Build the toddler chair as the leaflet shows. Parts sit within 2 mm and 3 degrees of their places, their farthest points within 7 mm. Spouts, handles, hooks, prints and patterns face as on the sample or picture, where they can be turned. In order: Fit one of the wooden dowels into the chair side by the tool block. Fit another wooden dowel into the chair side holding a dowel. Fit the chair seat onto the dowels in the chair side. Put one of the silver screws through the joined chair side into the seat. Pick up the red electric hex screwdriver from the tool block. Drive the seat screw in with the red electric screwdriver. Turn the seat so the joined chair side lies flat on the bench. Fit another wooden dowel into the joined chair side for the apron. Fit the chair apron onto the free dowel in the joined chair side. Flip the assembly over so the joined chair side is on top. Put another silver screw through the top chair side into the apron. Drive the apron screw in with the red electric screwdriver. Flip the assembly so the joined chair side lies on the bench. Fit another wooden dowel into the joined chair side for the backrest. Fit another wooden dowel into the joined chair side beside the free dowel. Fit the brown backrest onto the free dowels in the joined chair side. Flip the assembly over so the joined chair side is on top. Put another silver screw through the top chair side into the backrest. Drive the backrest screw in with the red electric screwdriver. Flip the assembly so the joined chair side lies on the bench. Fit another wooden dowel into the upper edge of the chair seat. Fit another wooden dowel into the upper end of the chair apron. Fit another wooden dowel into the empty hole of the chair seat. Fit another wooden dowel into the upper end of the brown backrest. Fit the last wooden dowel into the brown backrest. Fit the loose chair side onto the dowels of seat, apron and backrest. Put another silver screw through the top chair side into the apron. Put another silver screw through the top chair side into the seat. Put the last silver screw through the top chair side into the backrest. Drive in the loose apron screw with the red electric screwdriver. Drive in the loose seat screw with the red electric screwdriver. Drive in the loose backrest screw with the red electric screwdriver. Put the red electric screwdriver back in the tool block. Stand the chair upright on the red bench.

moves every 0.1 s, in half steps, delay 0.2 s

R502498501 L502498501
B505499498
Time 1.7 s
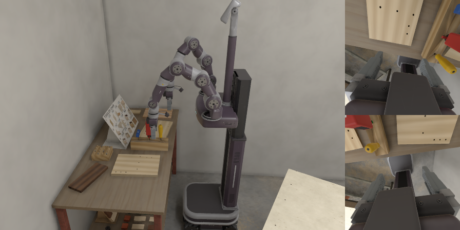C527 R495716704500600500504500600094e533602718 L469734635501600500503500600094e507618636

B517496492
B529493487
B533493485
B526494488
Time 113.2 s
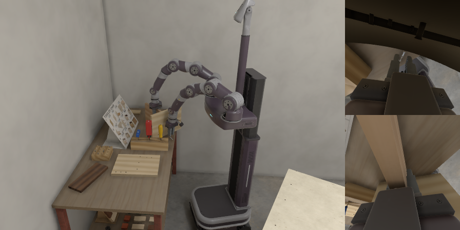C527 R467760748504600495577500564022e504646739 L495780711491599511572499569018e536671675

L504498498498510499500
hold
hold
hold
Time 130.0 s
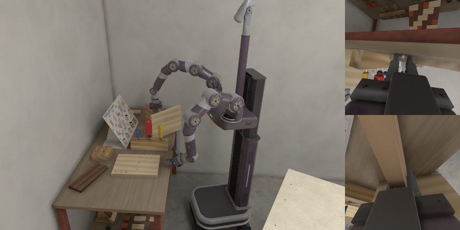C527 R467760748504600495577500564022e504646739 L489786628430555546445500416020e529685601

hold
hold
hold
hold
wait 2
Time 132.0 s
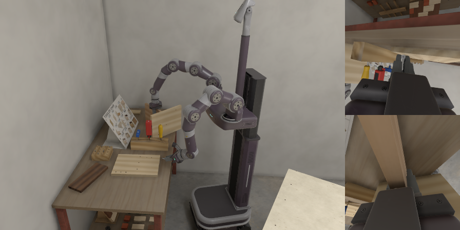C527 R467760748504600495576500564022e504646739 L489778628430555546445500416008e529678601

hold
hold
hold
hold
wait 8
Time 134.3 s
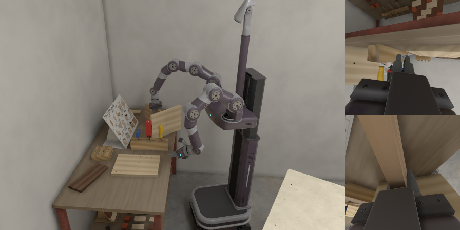C527 R467760748504600495577500564022e504646739 L500776640429553545441490420008e529677610

L533480599487512516500
L519480601486510514500
L505480604487510513500
L494480607488510514500
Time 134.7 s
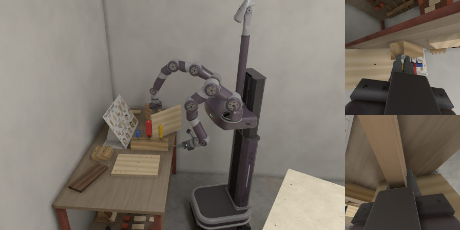C527 R467760748504600495577500564022e504647739 L509772661427550546437476426008e531677638

L484482604489508512500
L476484602489508512500
L469484602489508512500
L466484598489508509500
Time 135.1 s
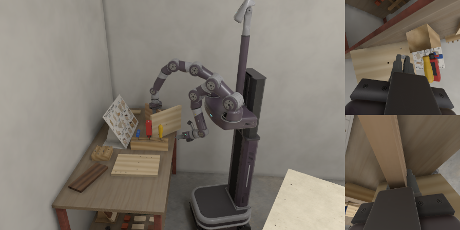C527 R467760748504600495576500564022e504646739 L507768684425547546435463433008e542673665

L469484587490506508500
L473486573493506507500
L481490550497504505500
L488492528498504503500
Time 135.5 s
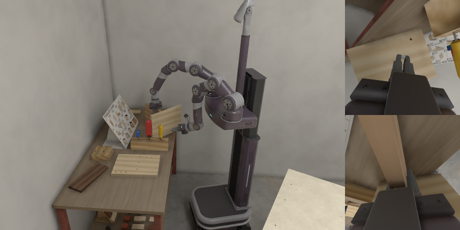C527 R467760748504600495576500565022e504646739 L501765704424545547435453440008e547670676

L495494511499502502500
hold
hold
hold
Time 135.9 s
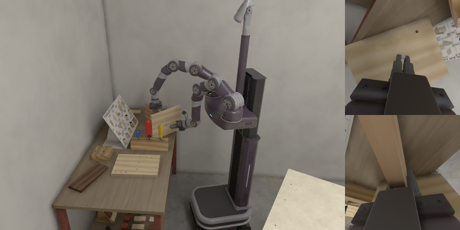C527 R467760748504600495576500565022e504646739 L496764714424544548435449443008e548670678

L500496500
L498496503
L494496506
L492496509
L491496511
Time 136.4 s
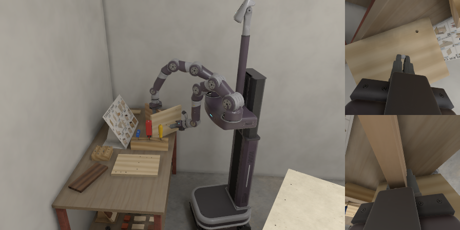C527 R467760748504600495577500564022e504646739 L496764715424544548435450443008e548670678

L493496510500498500500
L494496508
L494496508
L496496507
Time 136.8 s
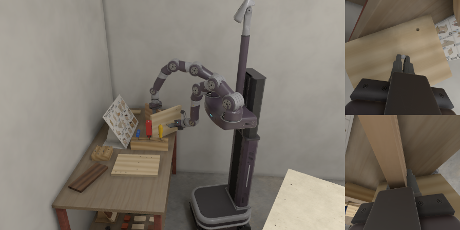C527 R467760748504600495577500564022e504646739 L493763717424544547435449443008e547670679

L498496503
L502498501
L502498501
hold
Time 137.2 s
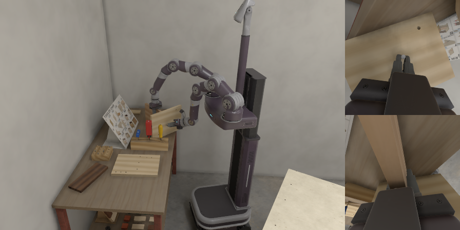C527 R467760748504600495576500564022e504646739 L492763719424544547436450443008e547670679

hold
hold
L500498500
L499498502
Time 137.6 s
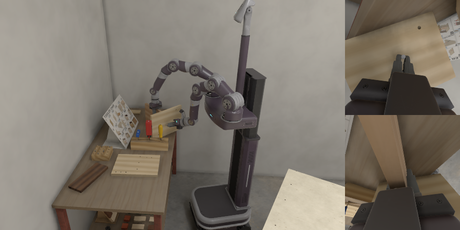C527 R467760748504600495576500565022e504646739 L492763719424544547436450443008e547670679

L498496503
L496496507
L494498508
L496498507
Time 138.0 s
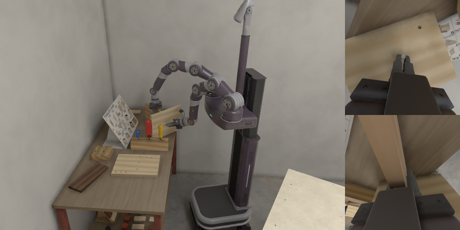C527 R467760748504600495576500565022e504646739 L491763720424544547436450443008e547670680

L497498505
hold
L499496502
hold
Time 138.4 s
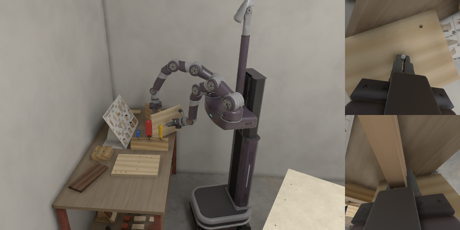C527 R467760748504600495576500564022e504646739 L489764722424544547436449443008e547671680

hold
hold
L500496500502500501514
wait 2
L503498499
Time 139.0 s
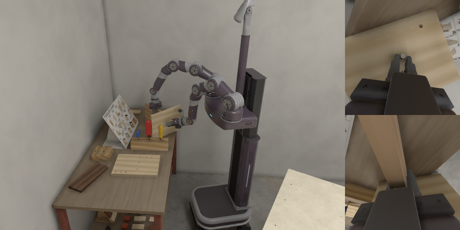C527 R467760748504600495576500564022e504646739 L489763722424544547436450442022e547671680

hold
hold
hold
hold
hold
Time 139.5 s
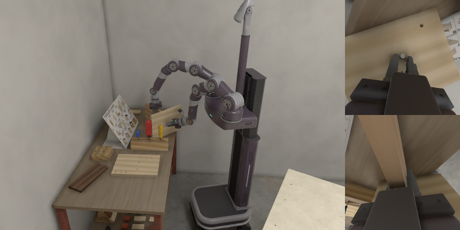C527 R467760748504600495576500565022e504646739 L489763722424544547436450442022e547671680

hold
hold
hold
L506496494
L511496488
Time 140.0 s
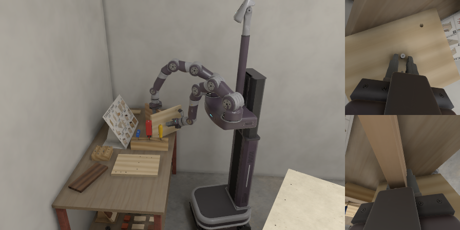C527 R467760748504600495576500564022e504646739 L489763722424544547436450442022e547671680

L518494481
L522490474
L524472471
L523452472499500502500
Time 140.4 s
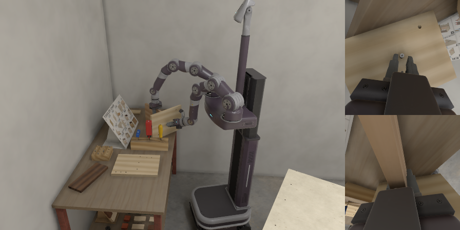C527 R467760748504600495576500564022e504646739 L491763719424544547436450442022e547670679

Re500500500 L517428482496502502500e503428495
L509410489493504503500
L503402495485510504500
L497402498474516509540
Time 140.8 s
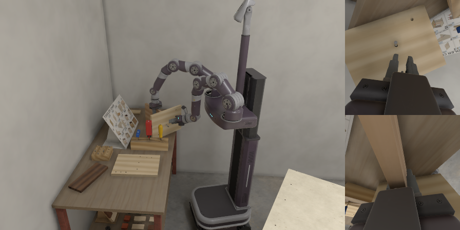C527 R467760748504600495576500564022e504646739 L495753715424544547435449444022e548659678

L494406498465524513540
L495416497454530515540
L493428496450534517519
L492444494450538517500
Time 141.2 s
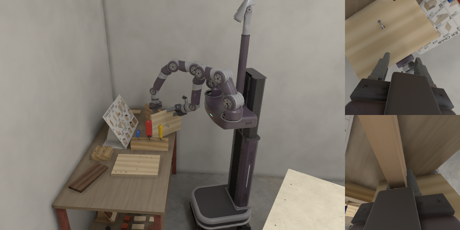C527 R467760748504600495576500564022e504647739 L494731714427549548433434467071e550638672

L491462496450540517500
L492480494450540517500
L491492492451540516500
L492500487453542517500
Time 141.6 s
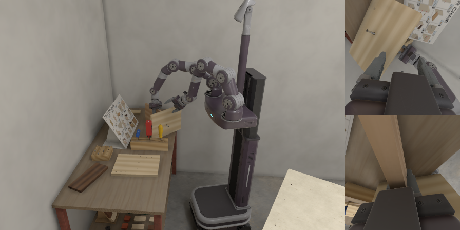C527 R467760748504600495576500564022e504647739 L492721713434558547440421515080e552624665

L492504487456542516500
L490504486456542516500
L489504481455544513500
L484502473456542509500
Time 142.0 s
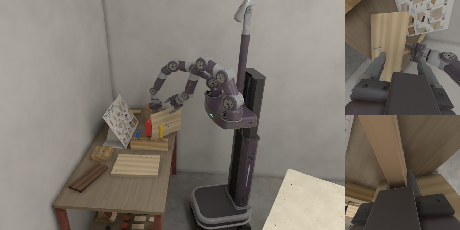C527 R467760748504600495576500564022e504646739 L489721711441567545462428558080e550622663

L476504460458532501500
L467504445462520492500
L460506430463512483500
L456508418463508480500
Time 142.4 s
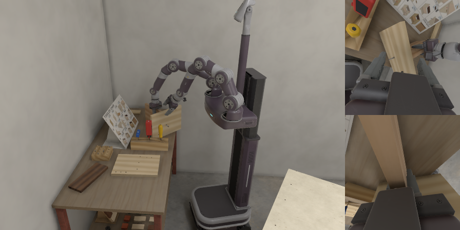C527 R467760748504600495576500564022e504646739 L485723705449577538484448584080e547620659

L454510414460512488500
L456514418460518495500
L465516433464522500500
L474518452471522504500
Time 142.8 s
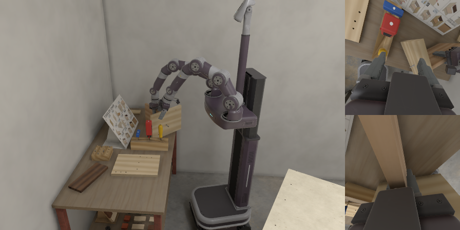C527 R467760748504600495576500564022e504646739 L474725687462591515491480598080e540621655

L486518471479514506500
L494514484491506503500
L500506493496504502500
hold
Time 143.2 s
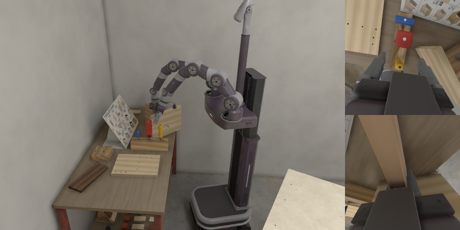C527 R467760748504600495576500564022e504646739 L468729677462592502504499600080e536626654

hold
hold
hold
L500504500500498500500
L496512499
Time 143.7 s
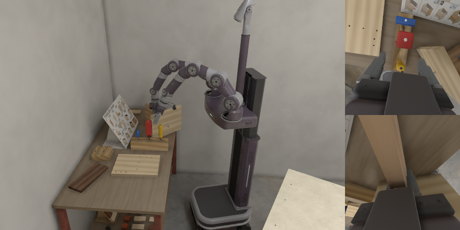C527 R467760748504600495576500564022e504646739 L468730677461592502505500600080e535627654

L488522499500498500500
L484532499499498502500
L479540498501498503500
L478544497501498503500
